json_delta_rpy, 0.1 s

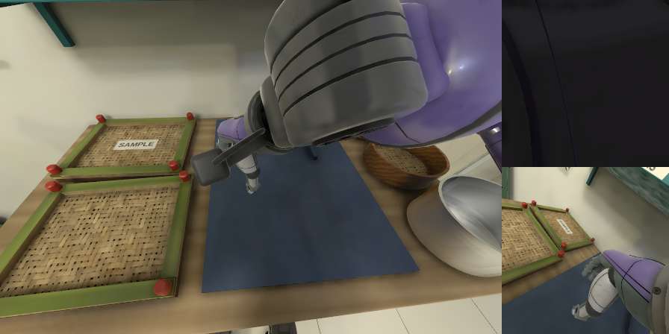R 377 -5 150, 0 0 -100, 90 43 0, 60, tips 15 9 124, 24 84 125, 6 84 125, -10 40 66. L 180 533 191, 23 -26 -94, -62 71 -34, 92, tips 15 7 125, 21 -100 126, 4 -100 125, -12 -101 122. Base. Head -5 50. Camera 190 -7 385, 64 -5 -77, -9 -100 0

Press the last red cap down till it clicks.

{"right": {"position": {"x": -1.4, "y": 0.4, "z": 0.5}}}
